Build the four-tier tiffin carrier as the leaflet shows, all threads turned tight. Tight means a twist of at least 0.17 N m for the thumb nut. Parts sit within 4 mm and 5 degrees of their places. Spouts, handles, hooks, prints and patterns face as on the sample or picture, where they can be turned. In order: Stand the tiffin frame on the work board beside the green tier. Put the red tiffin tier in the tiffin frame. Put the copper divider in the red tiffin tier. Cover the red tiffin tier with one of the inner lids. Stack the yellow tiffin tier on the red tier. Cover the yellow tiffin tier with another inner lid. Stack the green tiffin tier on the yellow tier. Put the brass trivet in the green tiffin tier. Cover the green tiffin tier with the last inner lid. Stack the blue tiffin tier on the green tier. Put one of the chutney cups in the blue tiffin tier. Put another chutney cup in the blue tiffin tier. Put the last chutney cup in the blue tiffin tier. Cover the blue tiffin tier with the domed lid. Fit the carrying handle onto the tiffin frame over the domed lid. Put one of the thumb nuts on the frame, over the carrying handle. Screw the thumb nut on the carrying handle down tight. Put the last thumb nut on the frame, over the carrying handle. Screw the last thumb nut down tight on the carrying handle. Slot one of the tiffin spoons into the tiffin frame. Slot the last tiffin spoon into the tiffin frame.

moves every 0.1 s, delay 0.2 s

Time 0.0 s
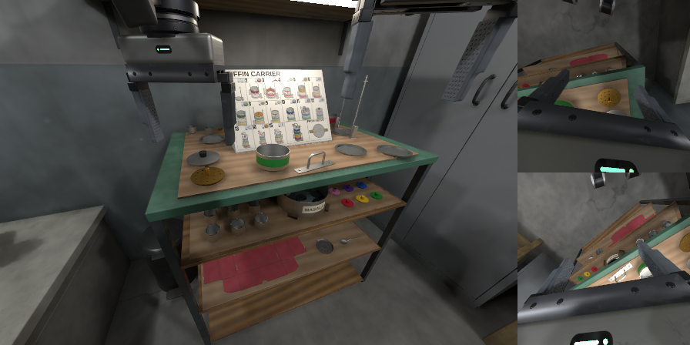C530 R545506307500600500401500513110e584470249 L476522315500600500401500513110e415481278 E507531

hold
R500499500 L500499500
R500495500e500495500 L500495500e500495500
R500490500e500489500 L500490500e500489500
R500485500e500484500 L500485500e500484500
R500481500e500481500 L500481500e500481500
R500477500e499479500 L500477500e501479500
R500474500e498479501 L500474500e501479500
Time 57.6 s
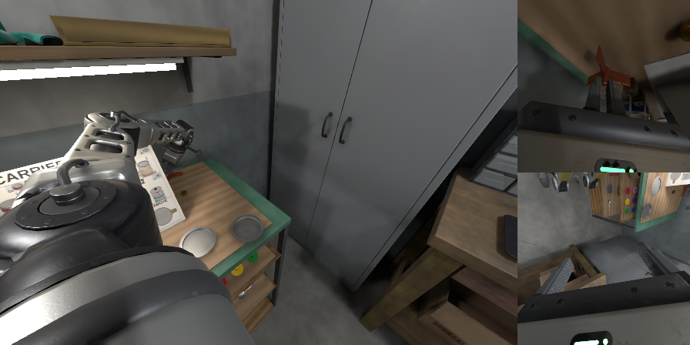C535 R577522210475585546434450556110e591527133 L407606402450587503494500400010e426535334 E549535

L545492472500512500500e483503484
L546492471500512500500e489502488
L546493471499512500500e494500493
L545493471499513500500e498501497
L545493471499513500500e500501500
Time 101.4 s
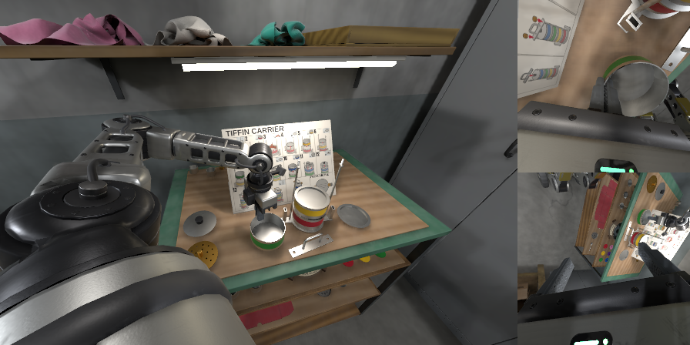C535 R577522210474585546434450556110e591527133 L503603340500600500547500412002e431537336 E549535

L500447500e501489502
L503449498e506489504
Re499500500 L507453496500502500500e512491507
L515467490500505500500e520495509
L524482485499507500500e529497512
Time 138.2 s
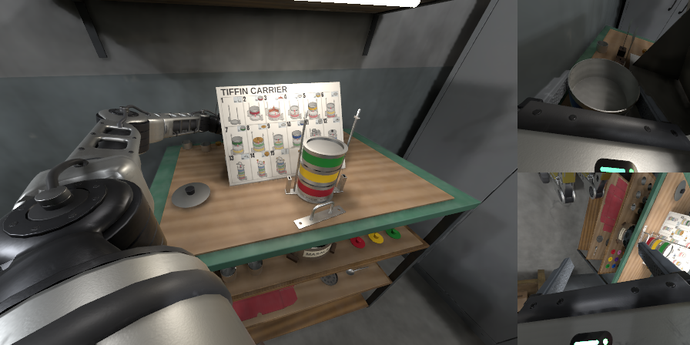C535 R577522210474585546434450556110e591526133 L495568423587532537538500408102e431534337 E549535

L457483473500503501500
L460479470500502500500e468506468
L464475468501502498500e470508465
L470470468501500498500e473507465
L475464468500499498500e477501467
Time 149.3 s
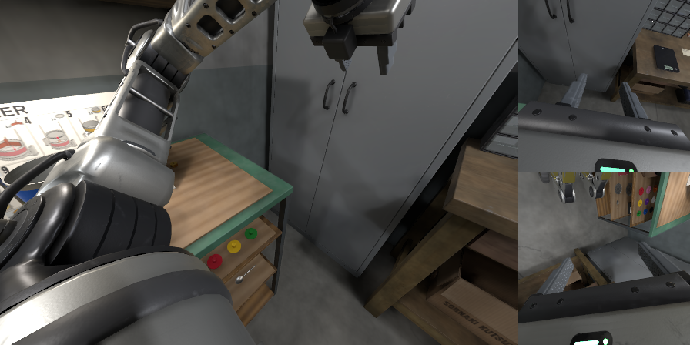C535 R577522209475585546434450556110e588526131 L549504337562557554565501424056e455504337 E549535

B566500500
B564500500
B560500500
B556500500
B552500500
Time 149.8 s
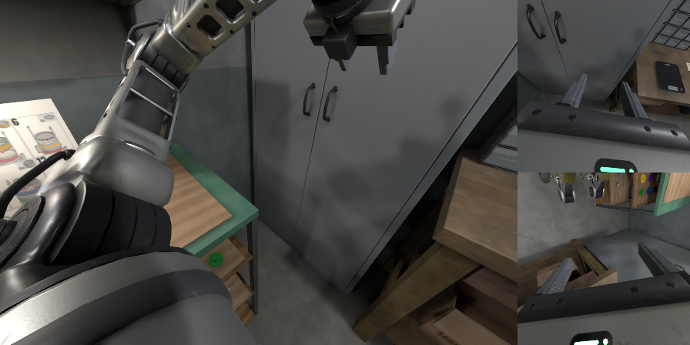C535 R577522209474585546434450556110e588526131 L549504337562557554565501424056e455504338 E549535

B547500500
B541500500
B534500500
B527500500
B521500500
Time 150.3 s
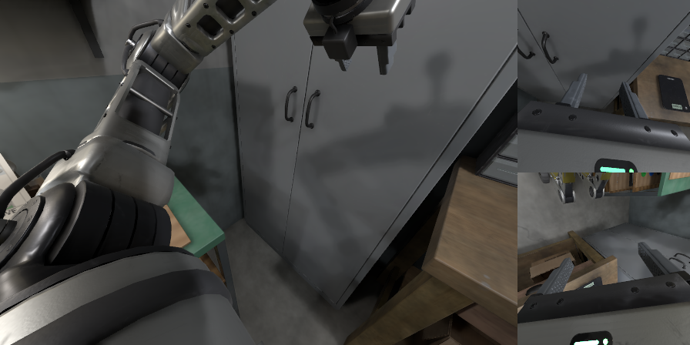C535 R577522209474585546434450556110e589526132 L549504337562557554565501424056e456504338 E549535

B514500500
B507500500
B502500504
B500500515
B500500530
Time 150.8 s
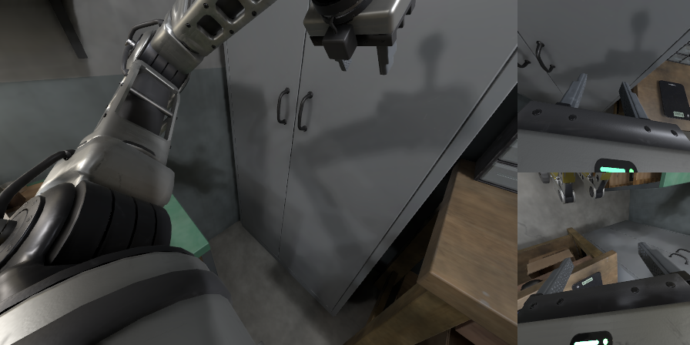C535 R577522209474585546434450556110e590526133 L549504337562557554565501424056e458504340 E549535

R500500501 L499500501 B500500544
B500500556
R500500501 B500500564
R500500501 L499500500 B500500569
B500500570
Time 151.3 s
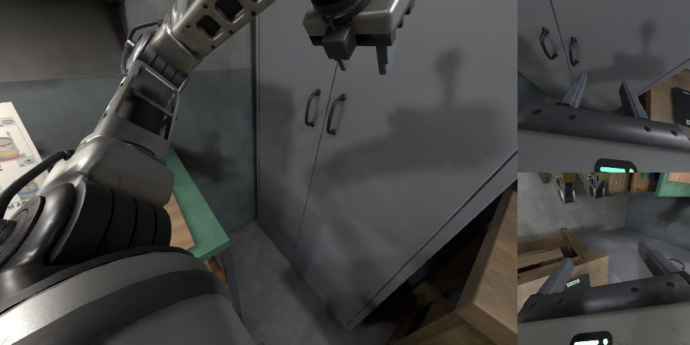C535 R577522210474585546434450556110e588526131 L549504337562557554565501424056e461505341 E549535

L500500500500499500500 B500500568
L500500500 B500500563
B500500554
L500500500 B500500543
B500500530
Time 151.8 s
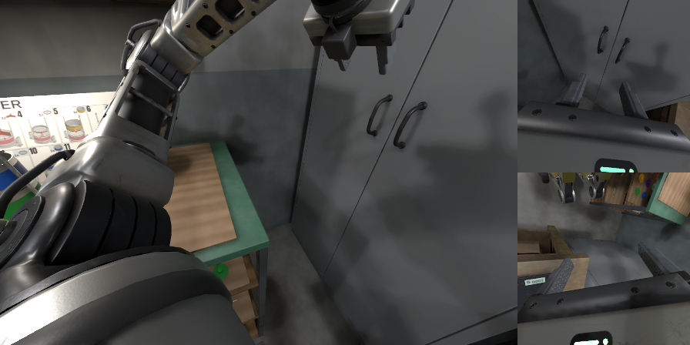C535 R577522210474585546434450556110e589526131 L548504337562557555565501424056e461504341 E549535

R500500499 L501500500 B500500515
L502500499
R500500499
hold
L500500501500501500500
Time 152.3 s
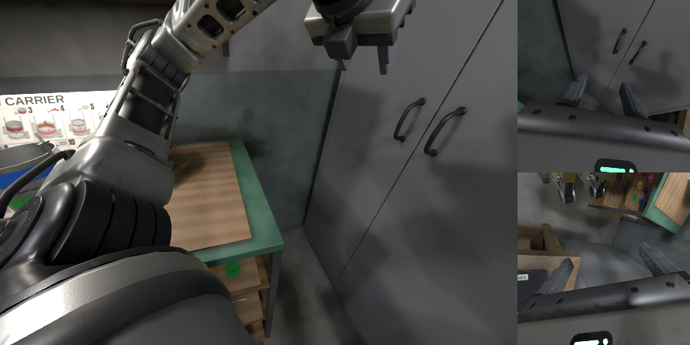C535 R577522210474585546434450556110e591526133 L549504337562557554565501424056e458504340 E549535

hold
L500500500500500500500
hold
hold
L499501501
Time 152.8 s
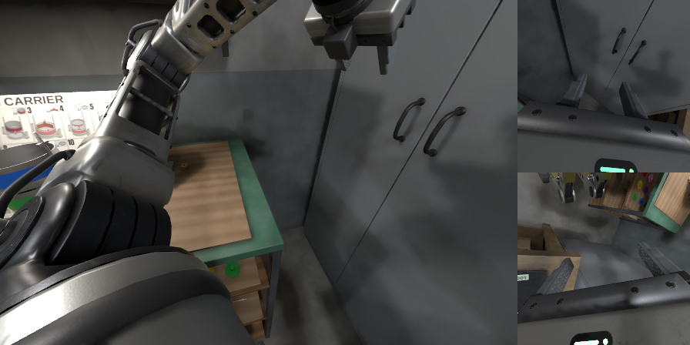C535 R577522210475585546434450556110e591526133 L549504337562557554565501424056e458504340 E549535

L495503506500497500500
L489507513500494501500
L479513523499489501500
L471517531498485501500
L467520535498483501500
L467520536499482501500
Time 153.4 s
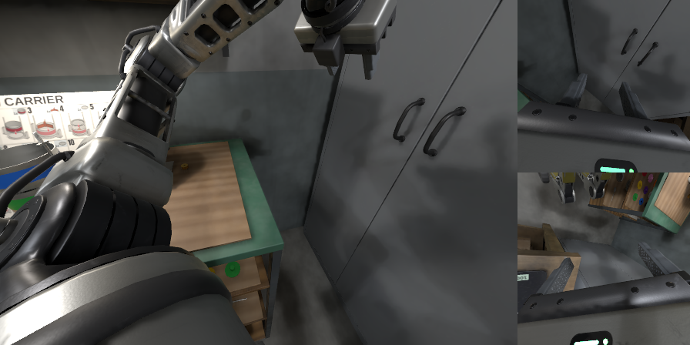C535 R577522210474585546434450556110e591526133 L544508343556557560572502431056e455507340 E549535

L467520535499481501500
L467520534498482501500
L467520535498482501500e482511497
L466520535499482500500e484510496
L466519534499482500500e487512497
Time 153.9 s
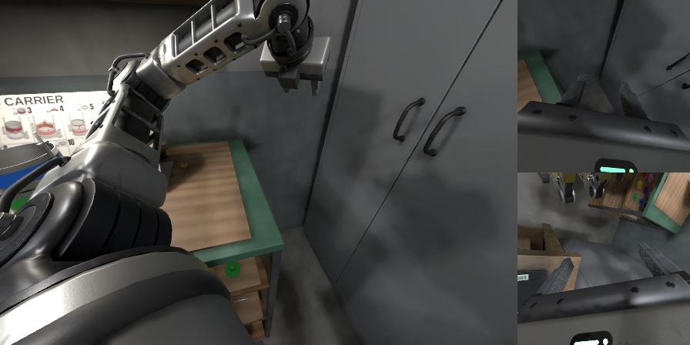C535 R577522210474585546434450556110e591526133 L526519363532560573591501458056e444515340 E549535

L467520533498482500500e489510497
L467520533498482500500
L467519533499482500500
L467520533499482500500
L467520533498482500500
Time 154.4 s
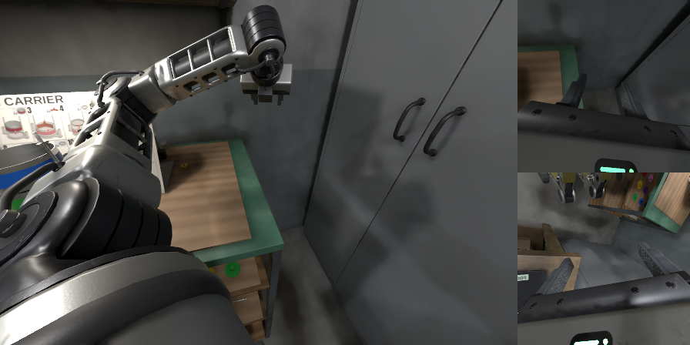C535 R577522210474585546434450556110e591526133 L507530382506563578600500492056e436521338 E549535

L466519532498482500500
L466519530499482500500
L465518526499482500500
L463517523499482499500
L461516520500482499500
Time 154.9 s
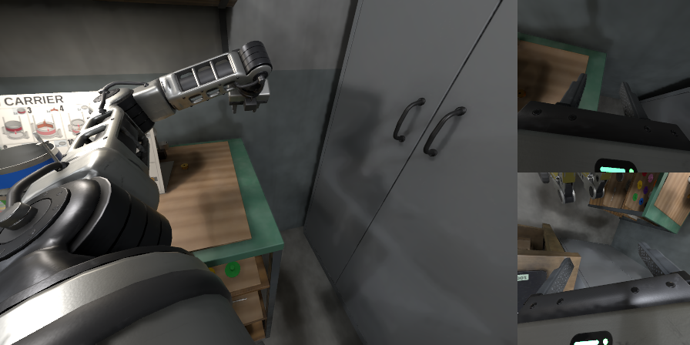C535 R577522210475585546434450556110e591526133 L488541400479565573596501527056e434525338 E549535

L460516516500482500500
L459515512499482500500
L457514509500482500500
L456513506500482500500
L455513504500482500500
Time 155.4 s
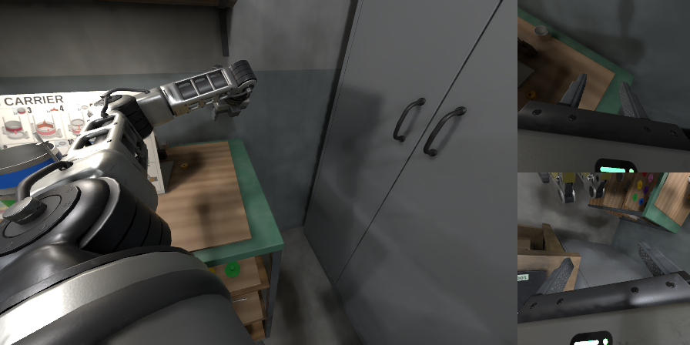C535 R577522210475585546434450556110e591526133 L466550411456567560581501559056e433528337 E549535

L455513504500482500500
L455513504500481500500
L455512503500481500500
L456512503500482500500
L456513503501482500500e505498502
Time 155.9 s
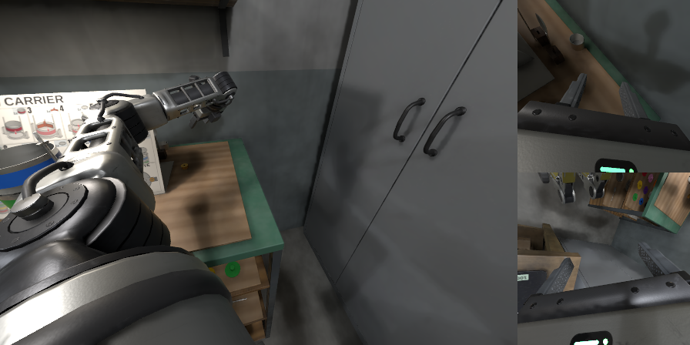C535 R577522210475585546434450556110e591526133 L441557414438567541555500583056e430529336 E549535

L457513503501482500500e508497504
L461511503500484500500
L467509503500486500500
L477507502500490500500
L486504501500494500500
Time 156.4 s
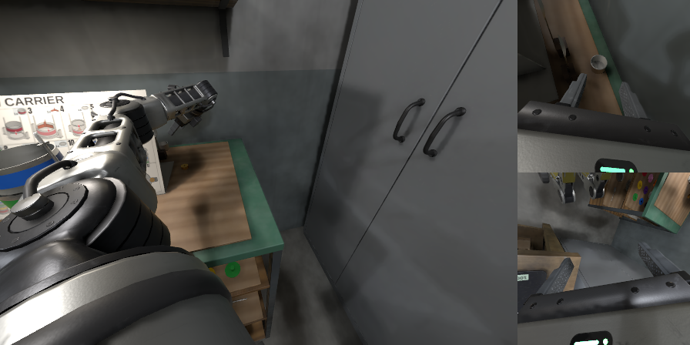C535 R577522210475585546434450556110e591527133 L417565416428567517523500597056e434529338 E549535

L493502500
hold
L500500500
hold
L500501500
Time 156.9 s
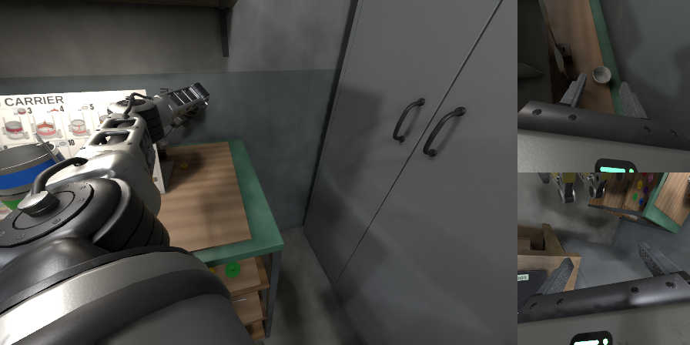C535 R577522210475585546434450556110e591527133 L410567416426567509513500599056e438530340 E549535

L498505501500499500500
L495511501500498500500
L492520501500497500500
L488527501500497500500
L486525502
L485519502501499500500
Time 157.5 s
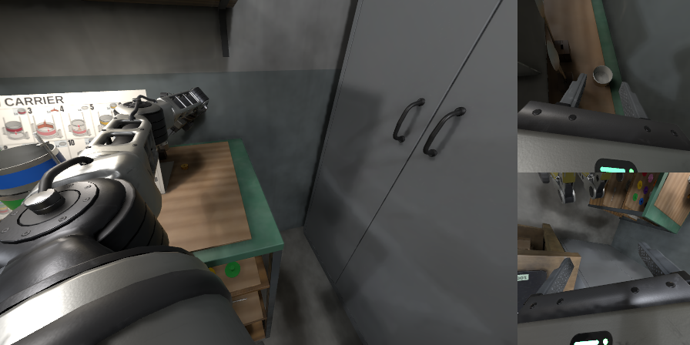C535 R577522210475585546434450556110e591527133 L407572417426567507510500599056e440531341 E549535

L489512501
L493507501500500500500
L497503500
L499501500
L499500500
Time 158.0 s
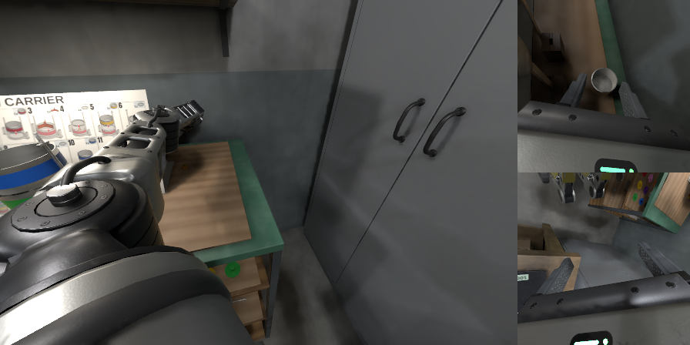C535 R577522210475585546434450556110e591527133 L401581417426567506508500600056e446536342 E549535

hold
hold
L500500500500500500460
L500500500500500500460
L500500500500500500460
L500500500500500500490
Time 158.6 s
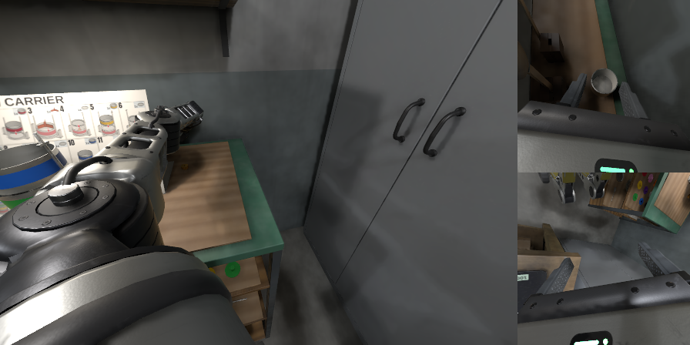C535 R577522210475585546434450556110e591527133 L401582417426567506508500600048e445536342 E549535

L502496500500500500490
L505488500500500500490
L514479499
L526471497500501500500
L538472496500505500500
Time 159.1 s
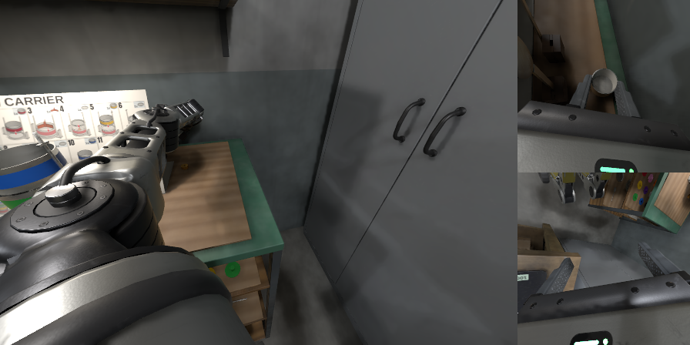C535 R577522210475585546434450556110e591527133 L402579418426567506508500600039e445535342 E549535

L547481495500510500500
L552488494500514500500
L553490493499515500500
L554491493499515500500
L555492494500515500500
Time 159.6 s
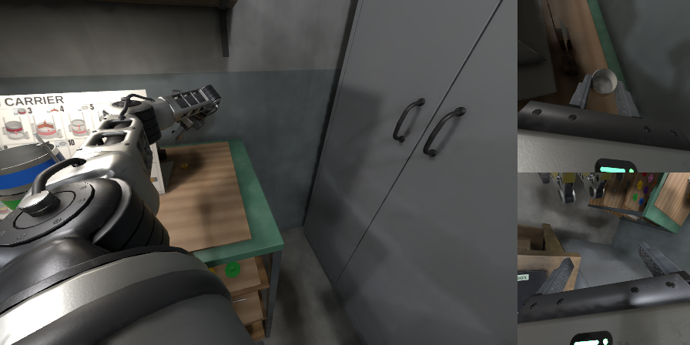C535 R577522210474585546434450556110e591526133 L423567415428567517523499597039e436530339 E549535

L555492494500515500500
L555492493499515500500e511495504
L555492493499516500500e512492504
L555491493500516500500
L554491492500515500500
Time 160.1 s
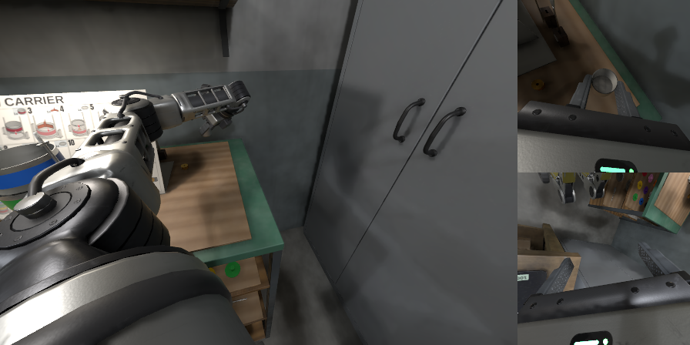C535 R577522210475585546434450556110e591526133 L454562411435566537550500587039e438528340 E549535

L553491489500516500500
L552491484500517500500
L550490478499518499500
L547489473499518500500
L543488469500518500500
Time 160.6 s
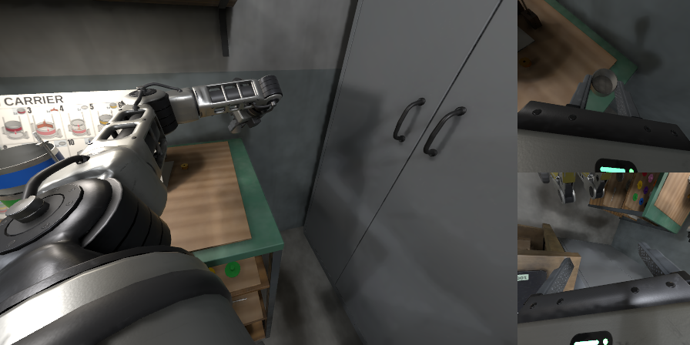C535 R577522210475585546434450556110e591526133 L484557405450566556574500567039e446525343 E549535

L540489465500518500500e507493501
L537489462500518500500e505490500
L537489460500519500500e509493501
L537489460499519500500e513495502
L535490462499517500500e514493502
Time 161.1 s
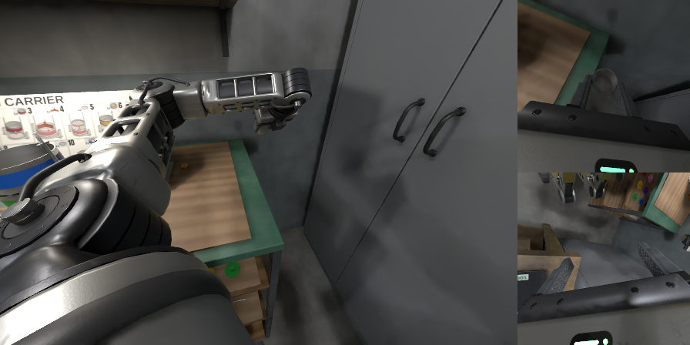C535 R577522210475585546434450556110e591526133 L507550386472566570593500537039e451522343 E549535

L532491465500516500500e515491501
L526493472500513500500e512487499
L517495482499508500500e508486498
L509497491499504500500e505493499
hold
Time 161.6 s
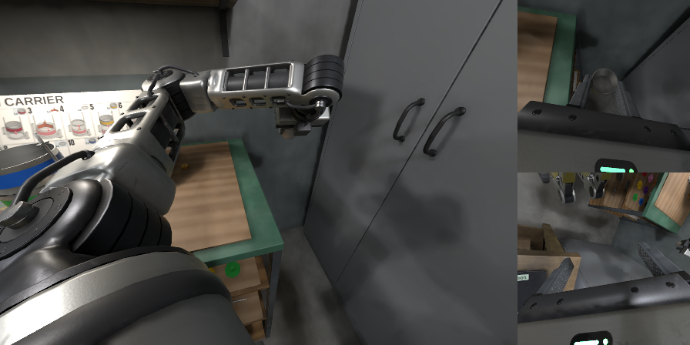C535 R577522210474585546434450556110e591526133 L525545366495566575600500506039e458517344 E549535

hold
hold
hold
R500498500 L500498500
R500493500e500493500 L500494500e499494500
R500487500e500486499 L500487500e499486500
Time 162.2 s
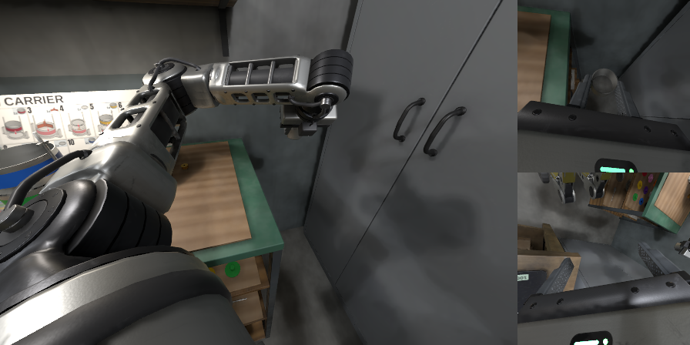C535 R577522210474585546434450556110e591526133 L527544364498567574600500502039e460515343 E549535

R500481500e500481500 L500480500e499481500
R500476500e501478502 L500476500e500480500
R500477500e501479502 L500477500e500480500
R500481500e500481500 L500480500e499481500
R500482500e500482500 L500481500e500482500
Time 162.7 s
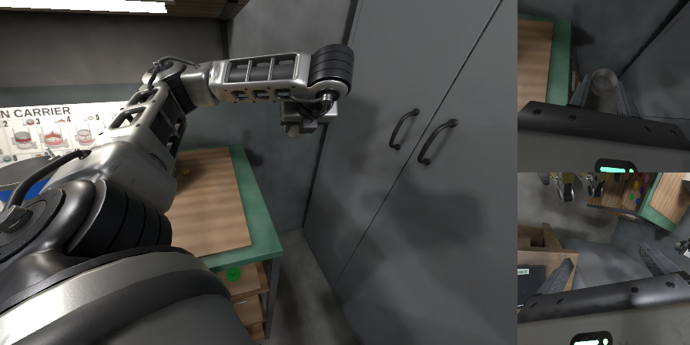C535 R577520210475585546434450556110e591526134 L527542364498567574600500502039e460515343 E549535

R500482500e500483500 L500483500e500483500
R500484500e500484500 L500484500e499483500
R500484500e500484500 L500484500e499484500
R500485500e500484500 L500484500e500485500
R500485500e500485499 L500485500e500485501
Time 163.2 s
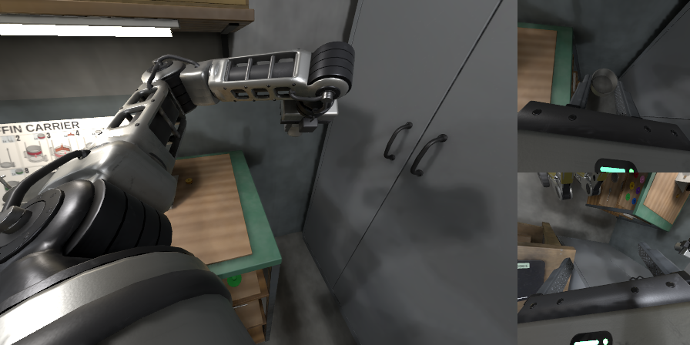C535 R577519210474585546434450556110e591526134 L527542364498567574600500502039e460515343 E549535

R500483500e500483500 L500483500e500482500
R500482500e500482500 L500483500e499482500
R500483500e500483500 L500483500e499483500
R500486500e499485499 L500485500e499484500
R500491500e498488497 L500490500e499486501
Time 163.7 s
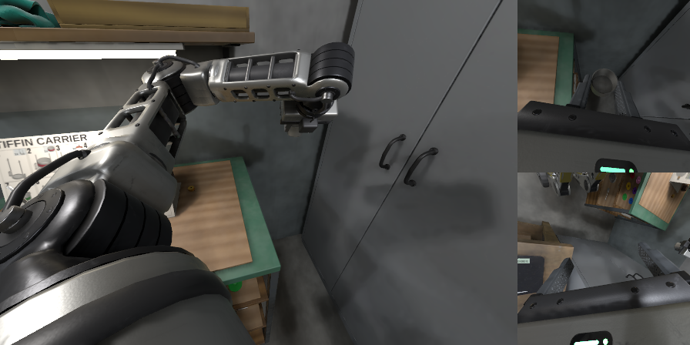C535 R577519210475585546434450556110e591526134 L527542364498567574600500502039e460515343 E549535

hold
hold
R500500500
hold
hold
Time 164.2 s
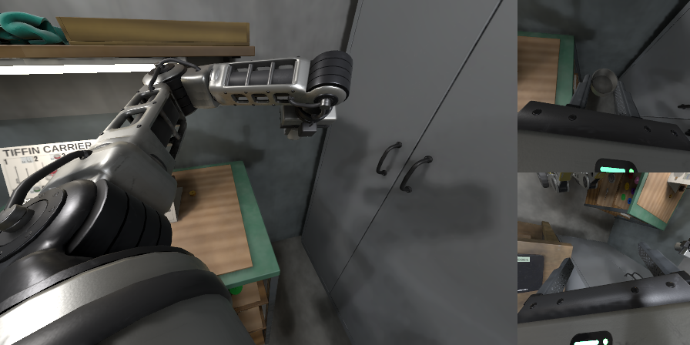C535 R577522210474585546434450556110e590526133 L527544364498567574600500502039e460515343 E549535

B500500498
B500500488
B500500474
L501500499 B500500460
R500500499 L502500499 B500500448
R500500499 B500500438
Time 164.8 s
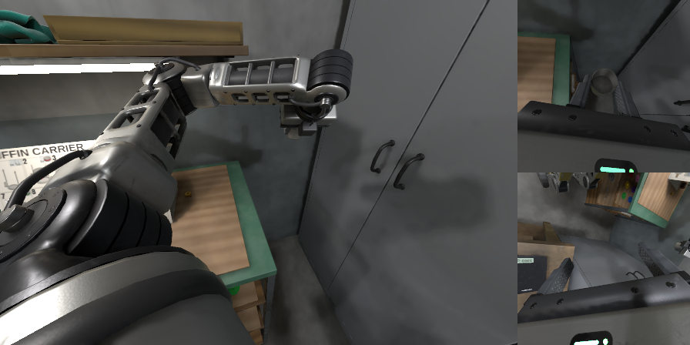C535 R577522210475585546434450556110e591526133 L527544364498567574600500502039e460515343 E549535

B500500432
B500500430
L501500500500501499500 B500500431
B500500436
B500500445
